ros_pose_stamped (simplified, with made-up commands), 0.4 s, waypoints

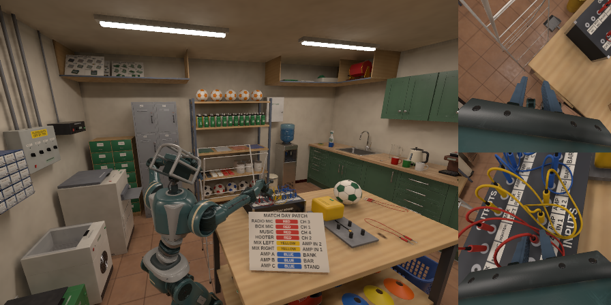R 772 -234 129, 61 -12 -78, -19 -98 0, 21. L 411 201 315, 43 -4 -90, -9 -100 0, 30. Base. Camera -565 -853 862, 77 60 -23, 61 -79 -1
right_pose: {position: {x: 0.7720, y: -0.2343, z: 0.1292}, orientation: {x: 0.939, y: -0.090, z: 0.329, w: 0.033}}
right_gripper: {position: 0.0207}
left_pose: {position: {x: 0.4105, y: 0.2006, z: 0.3150}, orientation: {x: 0.974, y: -0.045, z: 0.223, w: 0.012}}
left_gripper: {position: 0.0297}
base: {forward: 0.0000, left: 0.0000, turn_left: 0.000}

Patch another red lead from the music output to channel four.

right_pose: {position: {x: 0.7720, y: -0.2343, z: 0.1272}, orientation: {x: 0.938, y: -0.091, z: 0.333, w: 0.032}}
right_gripper: {position: 0.0000}
left_pose: {position: {x: 0.4105, y: 0.2004, z: 0.3146}, orientation: {x: 0.974, y: -0.043, z: 0.220, w: 0.013}}
base: {forward: -0.0001, left: 0.0000, turn_left: 0.000}
